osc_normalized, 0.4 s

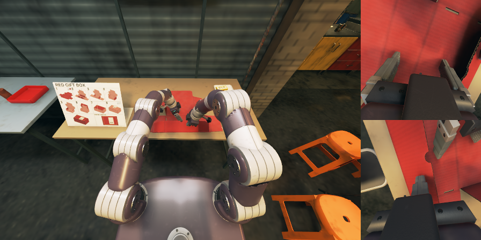R 503 -57 46, 20 26 -95, 98 -5 19, 0. L 612 7 19, 7 -38 -92, -99 -16 0, 93. Base. Head 0 51. Camera 11 2 707, 63 0 -78, 0 -100 0

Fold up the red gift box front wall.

[-0.009, 0.000, 0.011, -0.010, 0.002, 0.009, 1.00, 0.000, 0.000, 0.000, 0.000, 0.000, 0.000, -1.00, 0.000, 0.000, 0.000, 0.000, 0.000]
